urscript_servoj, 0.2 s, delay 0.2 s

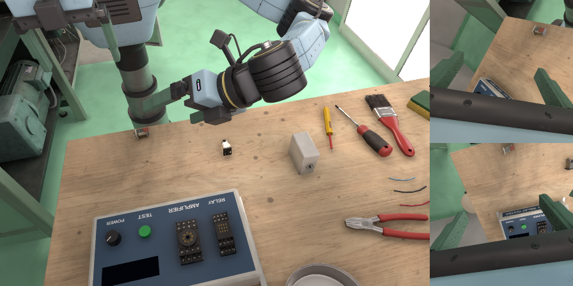R joints 111 21 -84 105 -67 97 -93, 354 -33 1203, 0 0 -100, 1 100 0, 110. L joints 68 40 -58 86 -54 88 -127, 439 112 1117, -36 -76 -54, -30 64 -70, 110. Torso joints 348. Camera 835 123 1487, -63 10 -77, 20 98 -4
servoj([1.9406, 0.3603, -1.4691, 1.8287, -1.1725, 1.6954, -1.6169]) # right
rq_move(0) # right
servoj([1.1847, 0.7011, -1.0152, 1.4961, -0.9363, 1.5282, -2.2170]) # left
rq_move(0) # left
set_torso([0.348])

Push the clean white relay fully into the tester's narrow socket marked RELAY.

servoj([1.8888, 0.3913, -1.5569, 1.9715, -1.2364, 1.5410, -1.1245]) # right
rq_move(132) # right
servoj([1.1855, 0.6981, -1.0154, 1.4919, -0.9374, 1.5296, -2.2176]) # left
rq_move(58) # left
